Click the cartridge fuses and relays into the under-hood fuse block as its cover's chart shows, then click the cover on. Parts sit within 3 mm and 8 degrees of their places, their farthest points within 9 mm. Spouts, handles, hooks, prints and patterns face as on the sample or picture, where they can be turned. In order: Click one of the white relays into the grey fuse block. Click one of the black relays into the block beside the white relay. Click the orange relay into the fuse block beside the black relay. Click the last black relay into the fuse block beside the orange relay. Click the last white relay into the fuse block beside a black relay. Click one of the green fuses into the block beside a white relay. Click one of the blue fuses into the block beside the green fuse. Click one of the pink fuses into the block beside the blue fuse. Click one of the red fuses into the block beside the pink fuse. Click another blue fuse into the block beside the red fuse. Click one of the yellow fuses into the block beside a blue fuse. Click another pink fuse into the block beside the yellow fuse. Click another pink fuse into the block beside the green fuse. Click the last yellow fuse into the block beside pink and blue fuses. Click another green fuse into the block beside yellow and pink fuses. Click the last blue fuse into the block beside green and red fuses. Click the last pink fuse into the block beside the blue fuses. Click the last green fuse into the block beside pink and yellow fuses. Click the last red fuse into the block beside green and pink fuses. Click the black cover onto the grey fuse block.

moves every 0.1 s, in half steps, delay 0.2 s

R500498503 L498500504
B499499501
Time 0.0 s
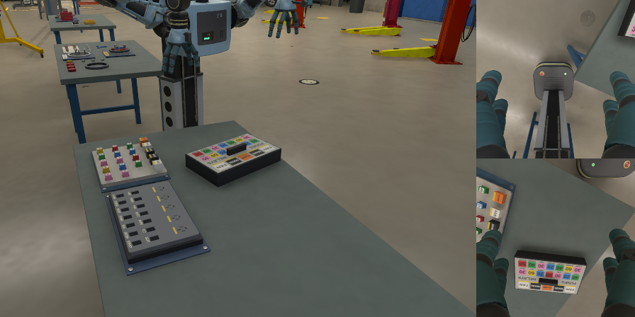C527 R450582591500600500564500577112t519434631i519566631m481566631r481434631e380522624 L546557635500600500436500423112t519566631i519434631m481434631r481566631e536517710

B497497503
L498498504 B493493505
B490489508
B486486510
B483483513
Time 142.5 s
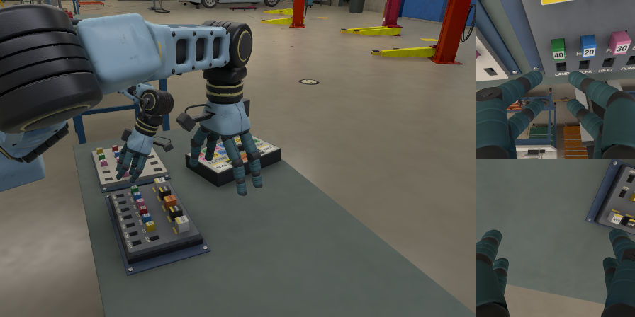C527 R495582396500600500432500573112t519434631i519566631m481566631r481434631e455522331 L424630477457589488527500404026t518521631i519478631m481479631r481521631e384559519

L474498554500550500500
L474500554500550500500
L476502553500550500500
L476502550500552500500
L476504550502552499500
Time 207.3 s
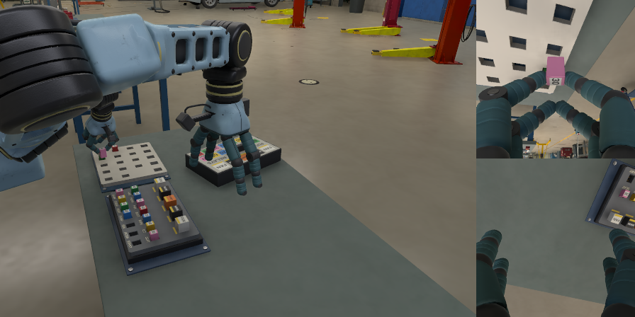C527 R495582396500600500432500573112t519434631i519566631m481566631r481434631e455522331 L391630523470590533426500433014t518515631i519485630m481494627r481507628e345552535

L522492441500450500500
L522496441500450500500
L524498440500450500500e550508488
L524500440499450498500e542508489
L525500439499450498500e542510489
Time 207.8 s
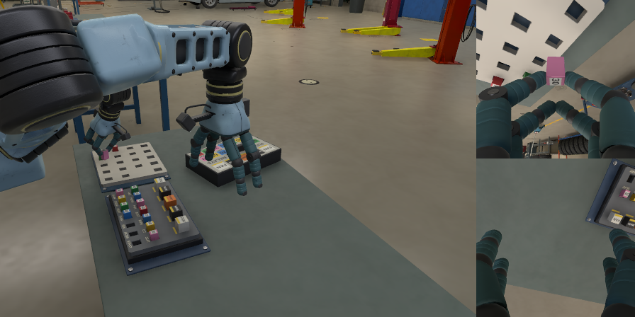C527 R495582396500600500432500573112t519434631i519566631m481566631r481434631e455522331 L396628511460589521454500411014t518515631i519485630m481494627r481507628e355554534

L524500440499450498500e535512490
L524498440499450498500
L524500440500448500500
L525500439500448500500
L526500440499450498500
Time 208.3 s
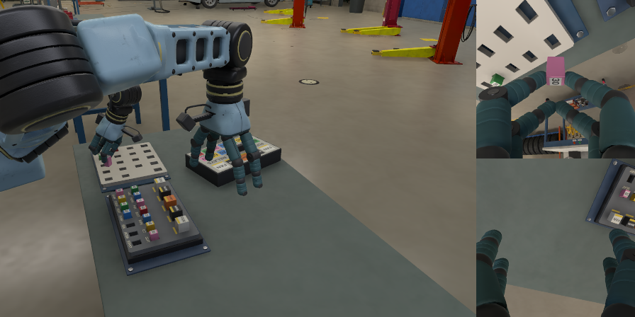C527 R496582396500600500432500573112t519434631i519566631m481566631r481434631e455522331 L401628499455589506487500401014t518515631i519485630m481494627r481507628e363556532

L526500440499450498500
L526500440499450498500
L526500440500450500500
L526498440500450500500
L526498440499450498500
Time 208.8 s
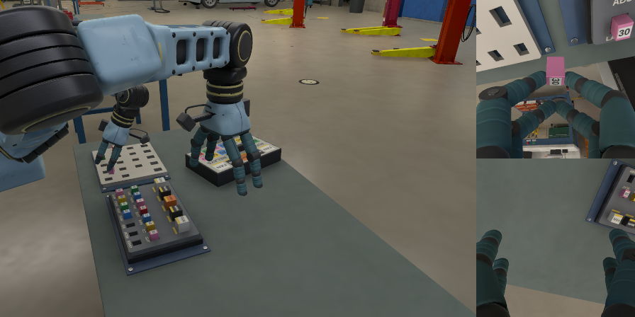C527 R496582396500600500432500573112t519434631i519566631m481566631r481434631e455522331 L406628487456589491519500402014t518515631i519485630m481494627r481507628e367558530

L526498440499450498500
L526500440499450498500
L528500439499450498500
L528500439499448498500e514506492
L528498442499448498500e514504492
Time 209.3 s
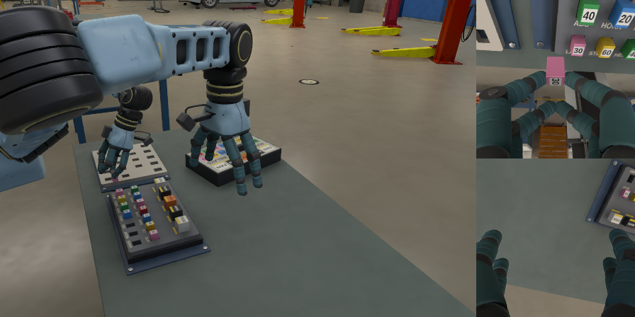C527 R496582396500600500432500573112t519434631i519566631m481566631r481434631e455522331 L413628475462589477552500415014t518515631i519485630m481494627r481507628e371561528

L528498442499450498500e514504492
L528500442499450498500e515504490
L529500441500450500500
L529498443500450500500
L528498442499450498500
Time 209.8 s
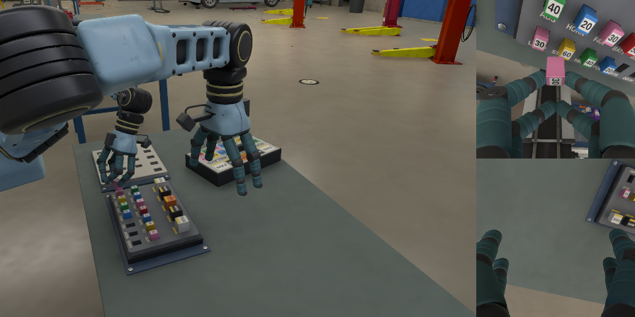C527 R495582396500600500432500573112t519434631i519566631m481566631r481434631e455522331 L420628461474590464581500441014t518515631i519485630m481494627r481507628e375562525

L529498443499448498500
L529500443499448498500
L529500443499448498500
L527500447499450498500
L526500449499450498500
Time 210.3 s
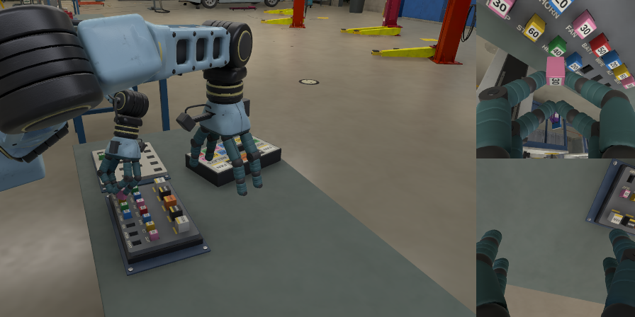C527 R495582396500600500432500573112t519434631i519566631m481566631r481434631e455522331 L427628450488590457596500473014t518515631i519485630m481494627r481507628e379562523

L525502454499450498500
L523504458500450500500
L521508462500450500500
L519510467500450500500
L516514472499448498500e517490486
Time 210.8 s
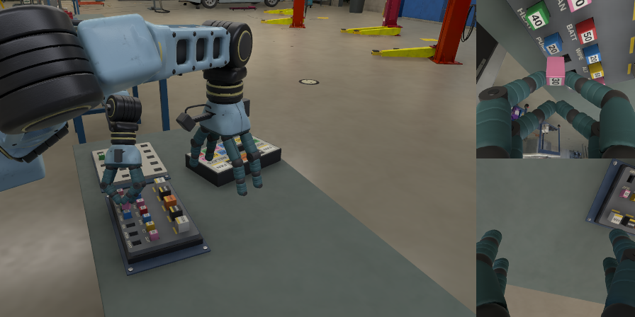C527 R495582396500600500432500573112t519434631i519566631m481566631r481434631e455522331 L433629440504590456600500508014t518515631i519485630m481494627r481507628e383561520

L511518478499450498500
L506526488499460498500
L502528493499474498500
L499522498
L498512501500494500500
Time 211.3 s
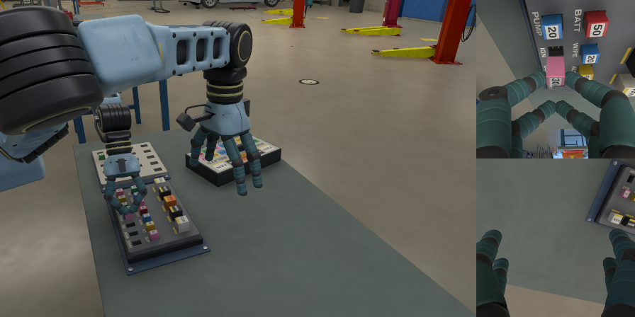C527 R495582396500600500432500573112t519434631i519566631m481566631r481434631e455522331 L437633435518590459592499539014t518515631i519485630m481494627r481507628e386561518

hold
hold
hold
L497502500
L497506503
L497508503
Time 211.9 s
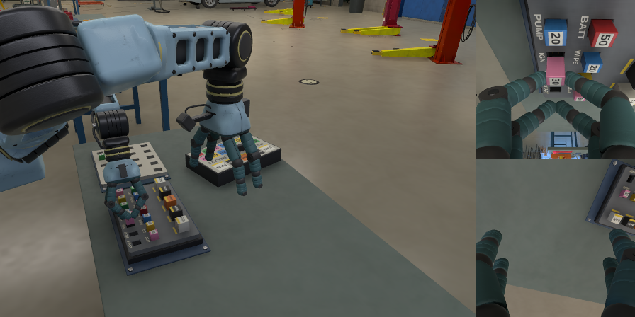C527 R496582396500600500432500573112t519434631i519566631m481566631r481434631e455522331 L437635435519590460590500543014t518515631i519485630m481494627r481507628e386562517

L498510501
L497510500499498498500
L497510500
L497508500
L497504500500500500500
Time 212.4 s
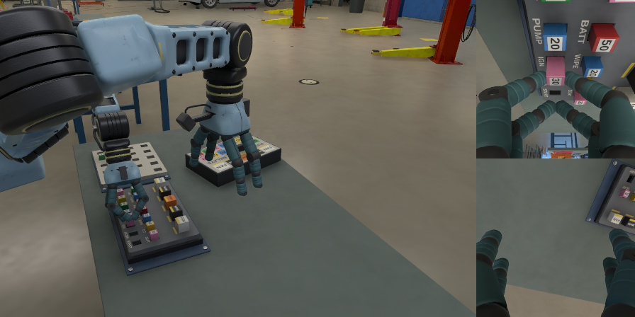C527 R496582396500600500432500573112t519434631i519566631m481566631r481434631e455522331 L437637435520589460590500543014t518515631i519485630m481494627r481507628e386563517

hold
hold
hold
L498504501t501484493i500524488m500515492r500485492
L498506501t501474485i500539474m500529479r500471479
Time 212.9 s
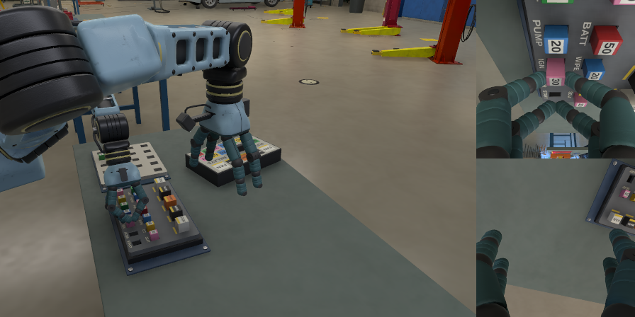C527 R495582396500600500432500573112t519434631i519566631m481566631r481434631e455522331 L437638435520589460590500543014t518515631i519485630m481494627r481507628e386563517

L500514500t500468479i500545464m500535470r500465470
L500520500t500469480
L500524500i500546463m500534470
L500526500r500466470
L500524500t500470482
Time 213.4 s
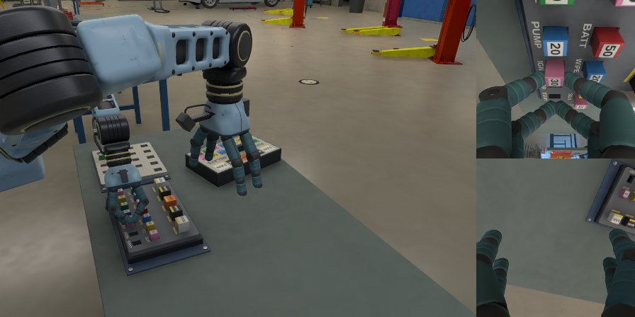C527 R495582396500600500432500573112t519434631i519566631m481566631r481434631e455522331 L437639435520589460590500543011t518513629i519485630m481496627r481505627e386564517

L498518501t500470481i500545464
L498508501
L497498503
L497496503
hold
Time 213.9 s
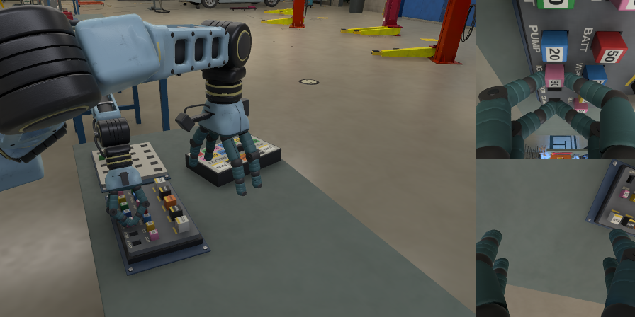C527 R495582396500600500432500573112t519434631i519566631m481566631r481434631e455523331 L437640435520589460590500543011t518513629i519485630m481496627r481505627e386565517

hold
hold
Lt500483492i500527486m500520487r500480487
L496498501t500499500i500499500m500501500r500501500
Lt500502500i500498500m500498500r500502500
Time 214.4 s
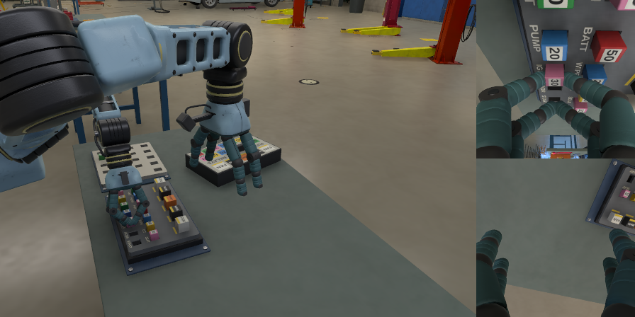C527 R495582396500600500432500573112t519434631i519566631m481566631r481434631e455523331 L437640435520589459590500543012t518513629i519485630m481496627r481505627e386565517

L493496501t500504500i500496500m500496500r500504500
L492480499500504500500t500504500i500497500m500496500r500503500
L493464501500510500500
L491456508500522500500i500500499
L485456517500536500500i500500499m500494501r500505501
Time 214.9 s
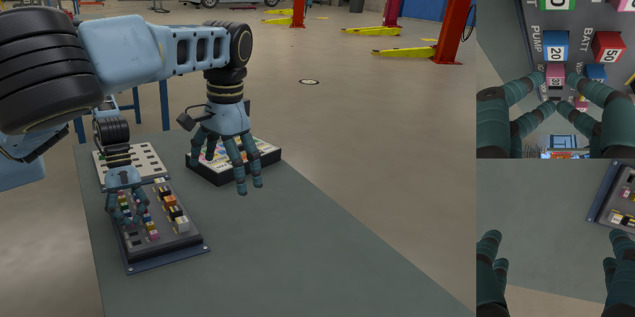C527 R496582396500600500432500573112t519434631i519566631m481566631r481434631e455522331 L437638435519589459591500542021t518518630i519481631m481492627r481510627e385563518

L477464532500546500500t500501500i500499500m500491502r500508502
L471470544500550500500t500502501m500491503r500509503
L466480553500552500500t500502501i500498501m500493502r500507502
L464486557498552501500t500502501m500495502r500505502
L464494560498552501500
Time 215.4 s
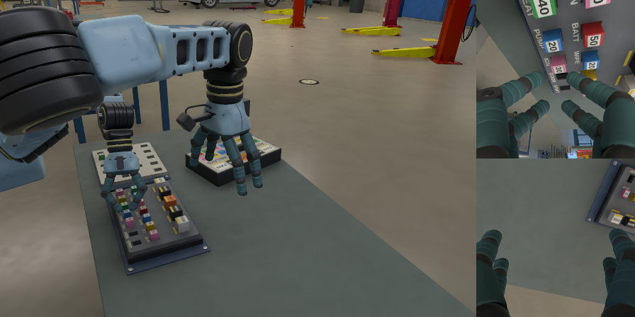C527 R496582396500600500432500573112t519434631i519566631m481566631r481434631e455522331 L434631440510590456598500521023t518519630i519480630m481484629r481516629e382561521

L462498561498552501500
L463498563500552500500
L462498564500552500500m500499500r500501500
L462500564500552500500
L462500564500550500500
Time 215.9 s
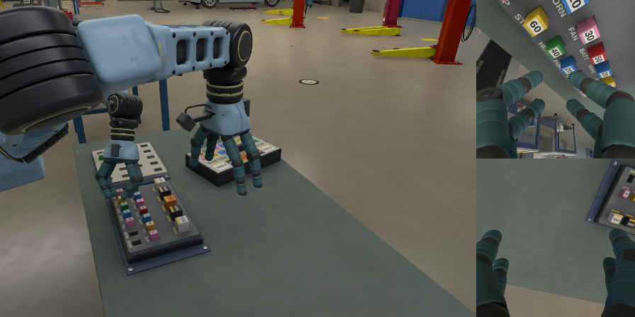C527 R496582396500600500432500573112t519434631i519566631m481566631r481434631e455523331 L426630452493589455599500485026t518521631i519479631m481479631r481521631e375562526

L462500564500550500500e479494512
L463500563500552500500e486488508
L464500564500552500500e488486507
L463500566500552500500e483494508
L463498566501552502500e483494508
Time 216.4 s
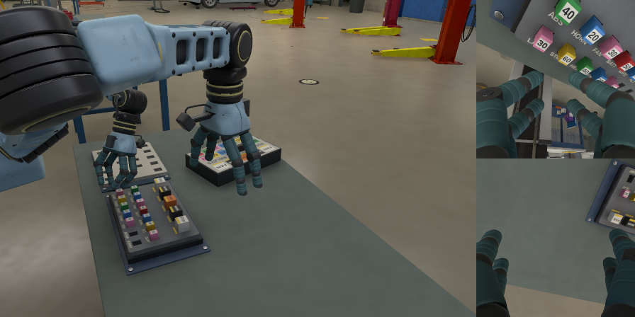C527 R495582396500600500432500573112t519434631i519566631m481566631r481434631e455523331 L419630465479589460587499452026t518521631i519479631m481479631r481521631e369561529

L463498566501552502500e483494508
L463500566501552502500e483492508
L464500564500552500500e485490507
L464500564502550499500
L464500564502550499500
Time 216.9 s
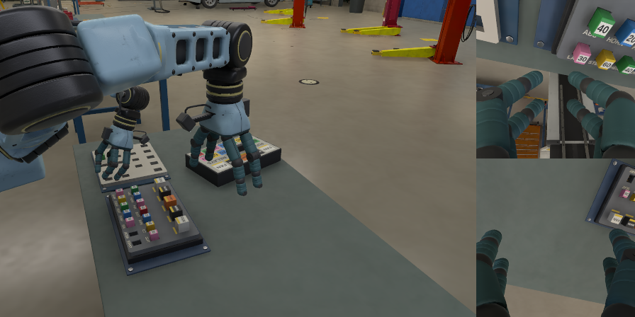C527 R495582396500600500432500573112t519434631i519566631m481566631r481434631e455523331 L410630479465589472562499421026t518521631i519479631m481479631r481522631e365559531

L464500567501552502500
L464498567501552502500
L466498566501552502500
L466498566500550500500
L466500566500552500500
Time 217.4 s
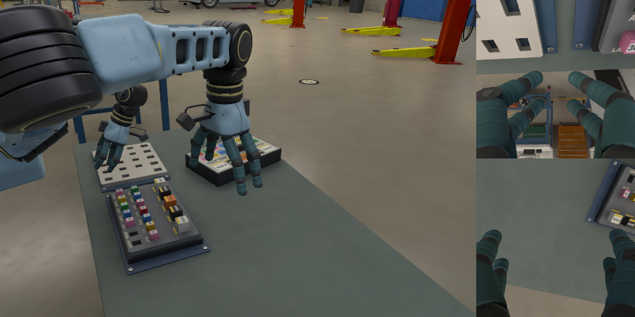C527 R495582396500600500432500573112t519434631i519566631m481566631r481434631e455522331 L403630493457589486530499405026t518521631i519479631m481479631r481522631e361557532

L466500566500552500500
L467500568503552500500
L467498568503550500500
L469498566500550500500
L469500566500550500500
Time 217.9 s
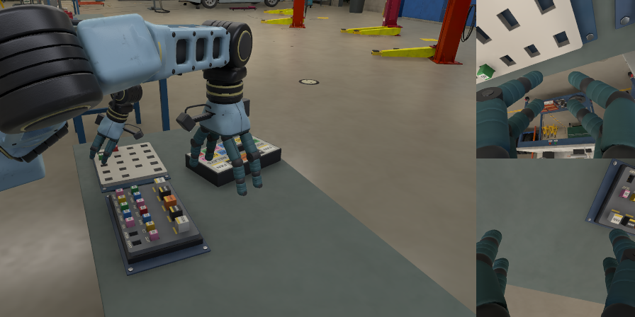C527 R495582396500600500432500573112t519434631i519566631m481566631r481434631e455522331 L397630506455589500498499400026t518521631i519479631m481479631r481522631e356555534

L469500566500552500500
L469502566501552502500
L469506563501552502500
L471508559500550500500
L473512555502550499500e456490502
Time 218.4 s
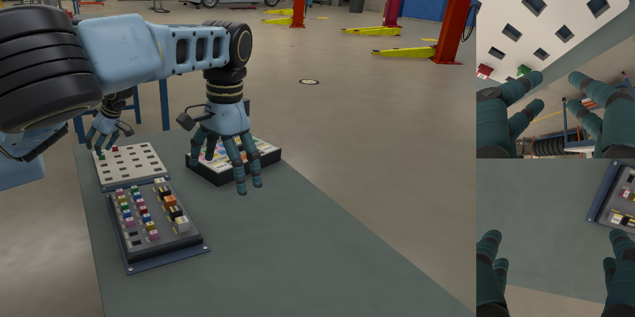C527 R495582396500600500432500573112t519434631i519566631m481566631r481434631e455522331 L391630521458589518460499409026t518521631i519479631m481479631r481522631e345553535

L476516553502552499500
L479518547500552500500
L483520542501552502500
L485520535500550500500
L488522530502550499500
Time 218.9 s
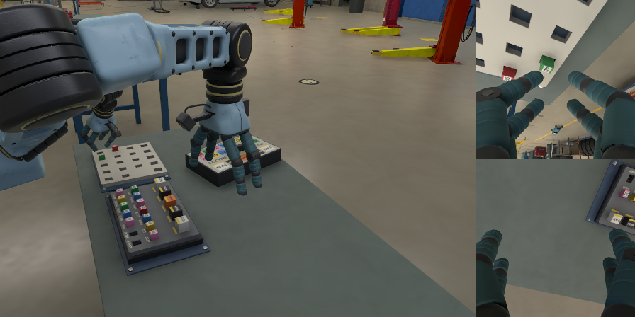C527 R495582396500600500432500573112t519434631i519566631m481566631r481434631e455522331 L386633532467589530433500426026t518521631i519479631m481479631r481522631e338552536

L489522524502546499500
L491522520502538499500e468520498
L493516513500526500500
hold
hold
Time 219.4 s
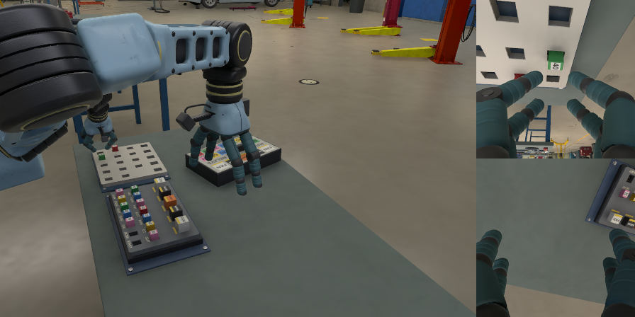C527 R495582396500600500432500573112t519434631i519566631m481566631r481434631e455522331 L384638538479589540411500454026t518521631i519479631m481479631r481522631e330554535

hold
hold
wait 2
L497508500
L497516500
L497522500
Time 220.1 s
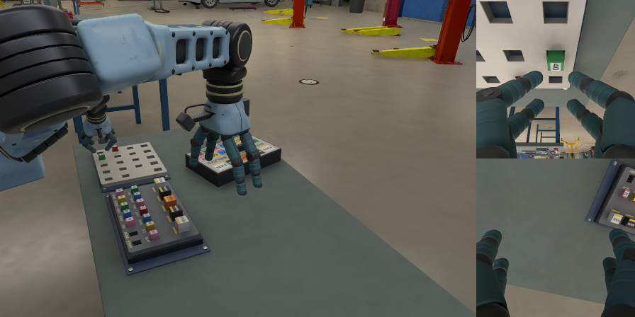C527 R495582396500600500432500573112t519434631i519566631m481566631r481434631e455522331 L384638539481589541409500458026t518521631i519479631m481479631r481522631e329555535

L497524500
L498522501
L498518501
hold
L499504498
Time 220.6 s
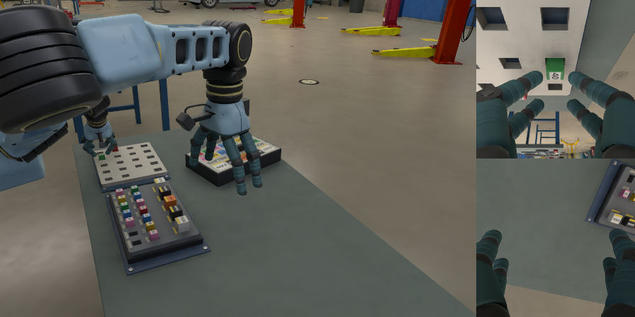C527 R495582396500600500432500573112t519434631i519566631m481566631r481434631e455522331 L384643539481589541409500458026t518521631i519479631m481479631r481522631e330557535

hold
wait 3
Lt500495500i500504500m500505500r500495500
hold
Lt500495500i500504500m500505500r500495500
Lt500497500i500504500m500504500r500496500
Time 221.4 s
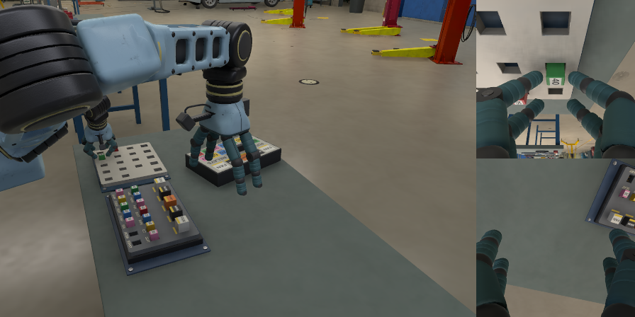C527 R495582396500600500432500573112t519434631i519566631m481566631r481434631e455522331 L384644539481589541409500458025t518520631i519479631m481479631r481521631e331557535

Lm500503499r500497499
Lt500495498i500507497m500507497r500493497
Lt500492497i500512496m500511496r500489496
Li500512495m500511496r500489496
L497488500t500492497i500512496
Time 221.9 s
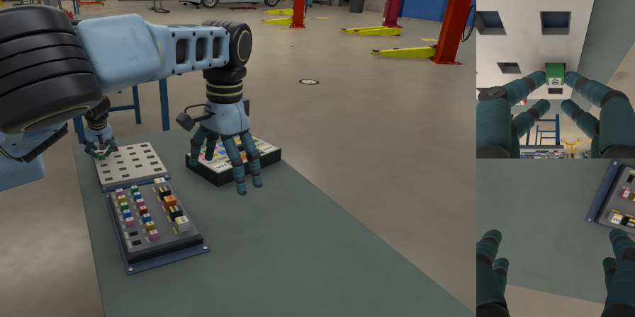C527 R495582396500600500432500573112t519434631i519566631m481566631r481434631e455522331 L384644539481589541409500458015t518515631i519484630m481489629r481511629e331557535

L497468500t500491497r500495498
L499450496500492500500i500512496
L499440493500478500500
L503440482500464500500
L511444468500456500500
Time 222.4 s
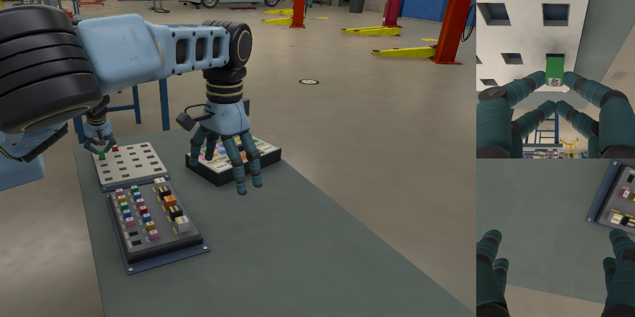C527 R495582396500600500432500573112t519434631i519566631m481566631r481434631e455522331 L384637539479589540411500454014t518514630i519484631m481493628r481506628e329555535

L517454453501452502500
L522466444501450502500
L526478436500448500500t500493498i500514495
L527488432500448500500
L528494429500450500500
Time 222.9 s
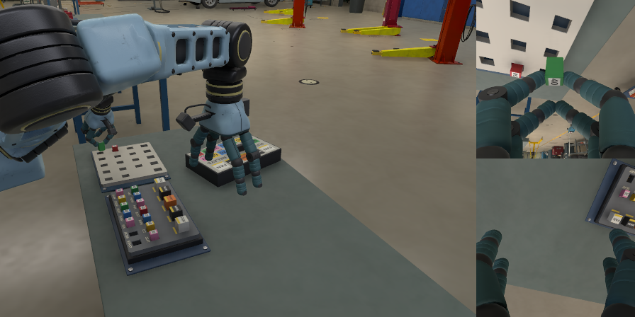C527 R495582396500600500432500573112t519434631i519566631m481566631r481434631e455522331 L387629530467589531431500428014t518514630i519484631m481493628r481506628e337553536

L528498429498450501500
L528498429500450500500
L528500429500450500500e558508492
L529500428499450498500e554508490
L529500428499450498500t500492497i500512496r500497499
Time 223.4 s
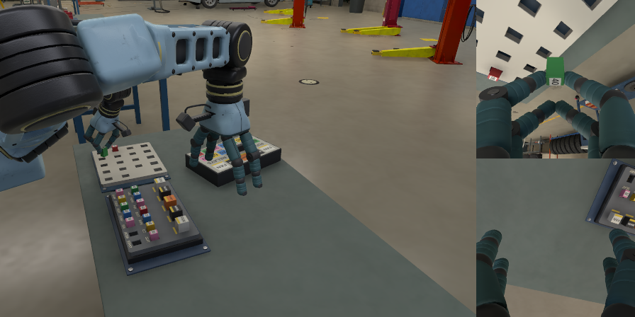C527 R495582396500600500432500573112t519434631i519566631m481566631r481434631e455522331 L393628515458589518460500408014t518514631i519484631m481493628r481506628e350555535

L529498428499450498500
L531498429499450498500
L531500429500450500500
L531500429500450500500
L531500429499450498500
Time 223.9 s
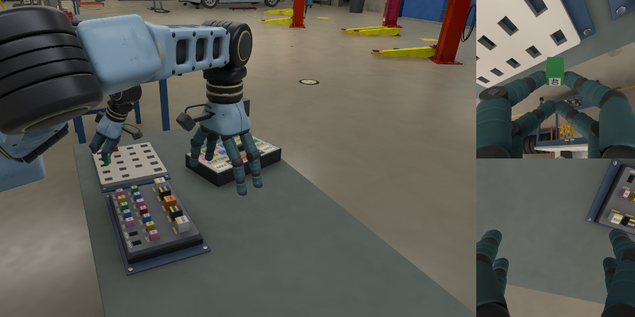C527 R495582396500600500432500573112t519434631i519566631m481566631r481434631e455523331 L399628502455589504491500400014t518514631i519484631m481493628r481507628e358557533

L531500429499450498500
L531500429499448498500
L532498428499448498500
L532498428499450498500
L532500428500450500500
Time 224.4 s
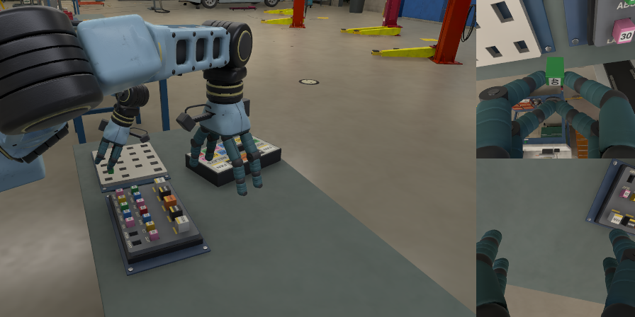C527 R496582396500600500432500573112t519434631i519566631m481566631r481434631e455523331 L407628486457589487530500404014t518514631i519484631m481493628r481507628e366561530

L532500428500450500500e527506486
L532500431499450498500
L532498431499450498500
L532498431499450498500
L533498430499450498500
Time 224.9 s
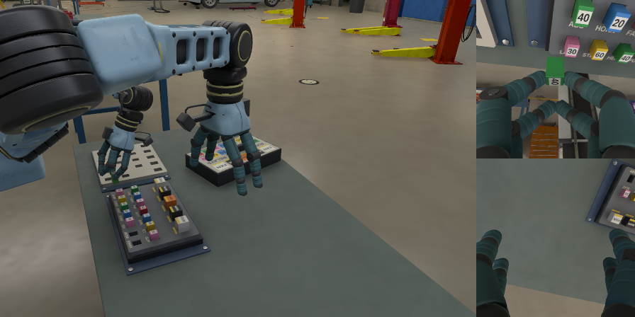C527 R496582396500600500432500573112t519434631i519566631m481566631r481434631e455522331 L415628471464589473561500420014t518514631i519484631m481493628r481507628e372563527

L533500430499448498500
L535500431499448498500
L535498431499450498500
L535498431499450498500
L535498431499450498500
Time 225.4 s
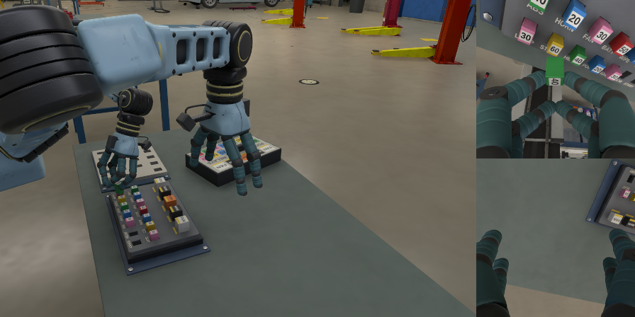C527 R496582396500600500432500573112t519434631i519566631m481566631r481434631e455522331 L423628457476589462585500447014t518514631i519484631m481493628r481507628e376564524

L535498431499450498500
L533500432500450500500
L533500432500450500500
L533500435499448498500
L532500438499448498500e530488476
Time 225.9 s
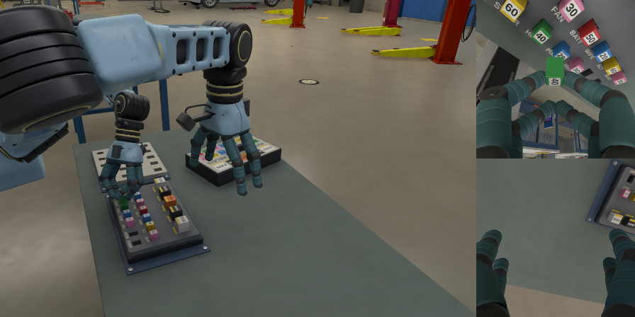C527 R496582396500600500432500573112t519434631i519566631m481566631r481434631e455522331 L430628443490590457598500479014t518514631i519484631m481493628r481507628e382565520

L531502442499448498500e530492473
L527504447499450498500e528488475
L525508452499450498500e527494473
L522512460499450498500
L518518468499450498500
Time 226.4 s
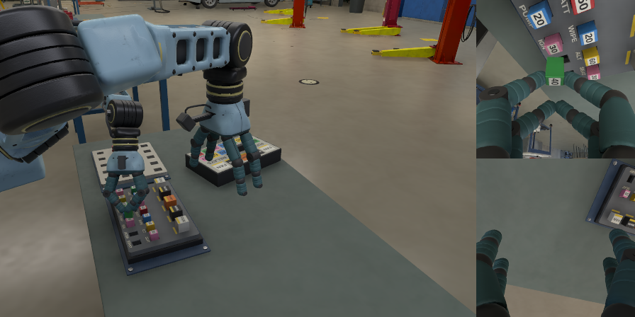C527 R496582396500600500432500573112t519434631i519566631m481566631r481434631e455522331 L438629431506590456599500514014t518514631i519484631m481493628r481507628e388564515

L511524478499456498500
L506530488500468500500
L501526494500480500500
L499518498
hold
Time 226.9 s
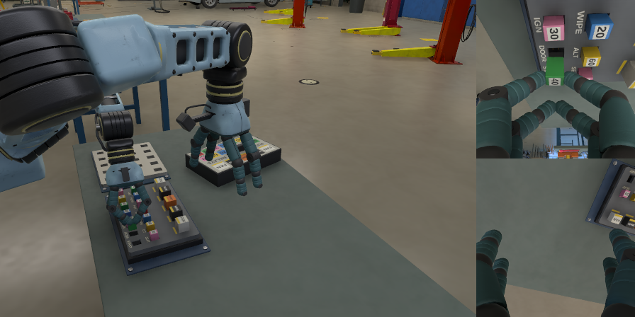C527 R495582396500600500432500573112t519434631i519566631m481566631r481434631e455522331 L441634427518589459591500540014t518514631i519484631m481493628r481507628e391565512

hold
hold
hold
L498502501498500501500
L498504504497500503500
L498506504
